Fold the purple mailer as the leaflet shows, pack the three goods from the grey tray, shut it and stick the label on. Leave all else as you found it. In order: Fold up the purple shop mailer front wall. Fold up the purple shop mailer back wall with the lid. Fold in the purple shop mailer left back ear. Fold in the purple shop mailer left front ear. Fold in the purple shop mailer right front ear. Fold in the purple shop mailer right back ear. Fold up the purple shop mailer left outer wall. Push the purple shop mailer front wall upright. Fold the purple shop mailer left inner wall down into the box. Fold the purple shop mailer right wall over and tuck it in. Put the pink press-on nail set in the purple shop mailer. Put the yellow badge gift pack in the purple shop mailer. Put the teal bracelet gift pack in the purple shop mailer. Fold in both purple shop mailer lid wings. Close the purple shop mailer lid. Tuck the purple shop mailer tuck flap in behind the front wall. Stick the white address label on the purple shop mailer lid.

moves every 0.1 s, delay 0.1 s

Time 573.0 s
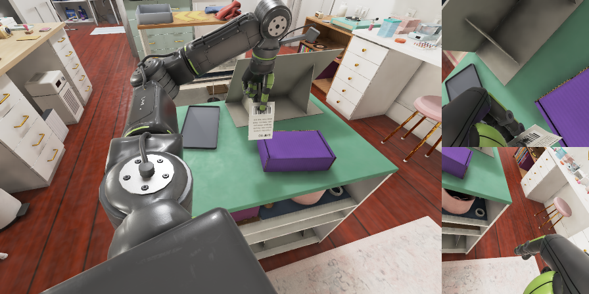C545 R621574245500600500538500593096t515488623i524604625m506606626r490540566l479539560e603543148 L535576371503589455507455411000t513465624i523454624m504455623r490457556l478458551e467553359 E562545

Re500498501 L548504485499502500500e541487502
L546503486499502499500e539484500
L530501490e526488499
L511501496e509493499
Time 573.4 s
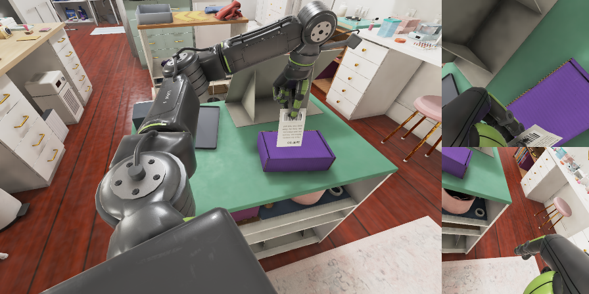C545 R621574245500600500538500593096t515488623i524604625m506606626r490540566l479539560e603543148 L556578365501588453503453412000t513465624i523454624m504455623r490457556l478458551e484549361 E562545

hold
hold
hold
hold
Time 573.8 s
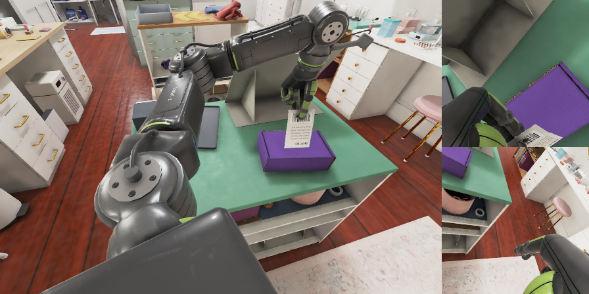C545 R621573245500600500538500593096t515488623i524604625m506606626r490540566l479539560e603542148 L559577364502588453503453412000t513465624i523454624m504455623r490457556l478458551e487547360 E562545

L499501499
L498501499
hold
hold
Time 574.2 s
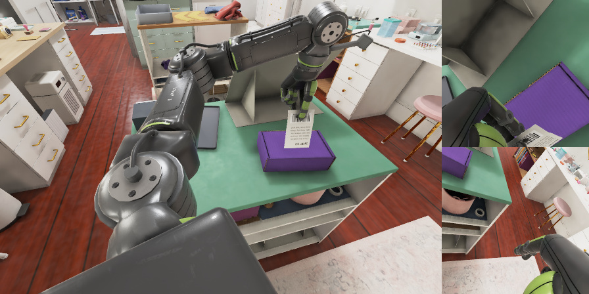C545 R621574245500600500538500593096t515488623i524604625m506606626r490540566l479539560e603542148 L559577364502588453503453412000t513465624i523454624m504455623r490457556l478458551e486547360 E562545

hold
L502511500500501500500
L504521500500503500500
L504521500
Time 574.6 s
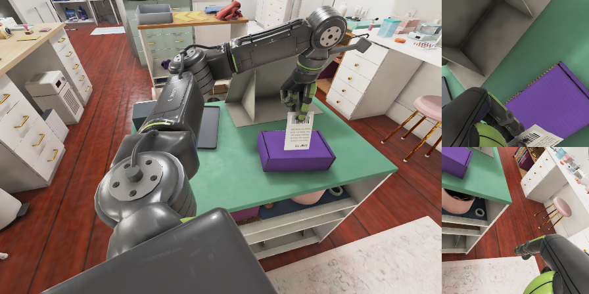C545 R621574245500600500538500593096t515488623i524604625m506606626r490540566l479539560e603542148 L560581364501588453502453412000t513465624i523454624m504455623r490457556l478458551e486548361 E562545

L502515500
L500511503
L499510506
L499510508
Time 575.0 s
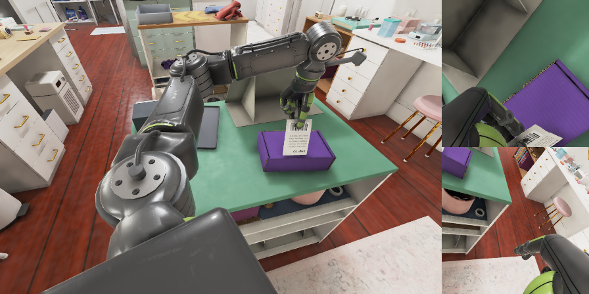C545 R621574245500600500538500593096t515488623i524604625m506606626r490540566l479539560e603542148 L560587365500588453501453412000t513465624i523454624m504455623r490457556l478458551e486550361 E562545

L498511509
L498512509
L499512509
L499512508
